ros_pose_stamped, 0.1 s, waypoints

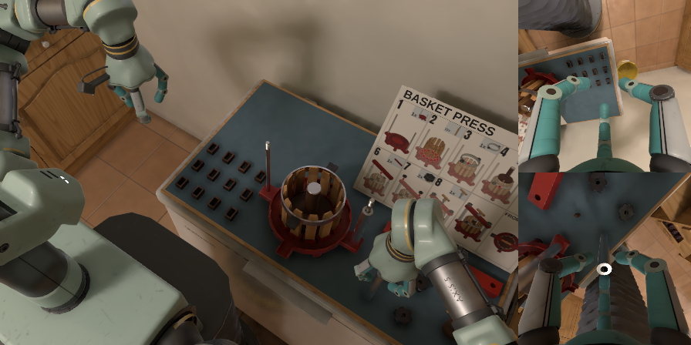R 386 -354 174, -1 0 -100, -99 -16 1, 38, tips 0 -27 146, 23 14 146, -24 13 146. L 376 216 342, 0 0 -100, -28 96 0, 47, tips 0 32 146, 28 -16 147, -28 -16 147. Base. Camera 46 -311 990, 42 31 -85, 56 -83 -3
right_pose: {position: {x: 0.3864, y: -0.3540, z: 0.1736}, orientation: {x: 0.763, y: -0.647, z: -0.001, w: 0.003}}
right_gripper: {position: 0.0383}
right_thumb: {thumb_x: 0.0000, thumb_y: -0.0272, thumb_z: 0.1462}
right_index: {index_x: 0.0232, index_y: 0.0137, index_z: 0.1461}
right_middle: {middle_x: -0.0238, middle_y: 0.0134, middle_z: 0.1463}
left_pose: {position: {x: 0.3755, y: 0.2158, z: 0.3418}, orientation: {x: 0.142, y: -0.990, z: -0.001, w: 0.002}}
left_gripper: {position: 0.0475}
left_thumb: {thumb_x: 0.0000, thumb_y: 0.0317, thumb_z: 0.1465}
left_index: {index_x: 0.0276, index_y: -0.0159, index_z: 0.1465}
left_middle: {middle_x: -0.0275, middle_y: -0.0157, middle_z: 0.1467}
base: {forward: 0.0000, left: 0.0000, turn_left: 0.000}

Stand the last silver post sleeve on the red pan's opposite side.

right_pose: {position: {x: 0.3858, y: -0.3534, z: 0.1482}, orientation: {x: 0.763, y: -0.647, z: -0.001, w: 0.002}}
right_gripper: {position: 0.0384}
right_thumb: {thumb_x: 0.0000, thumb_y: -0.0273, thumb_z: 0.1462}
right_index: {index_x: 0.0233, index_y: 0.0137, index_z: 0.1460}
right_middle: {middle_x: -0.0237, middle_y: 0.0133, middle_z: 0.1463}
left_pose: {position: {x: 0.3753, y: 0.2153, z: 0.3419}, orientation: {x: 0.140, y: -0.990, z: -0.001, w: 0.000}}
left_gripper: {position: 0.0479}
left_thumb: {thumb_x: 0.0000, thumb_y: 0.0322, thumb_z: 0.1471}
left_index: {index_x: 0.0275, index_y: -0.0165, index_z: 0.1467}
left_middle: {middle_x: -0.0279, middle_y: -0.0158, middle_z: 0.1468}
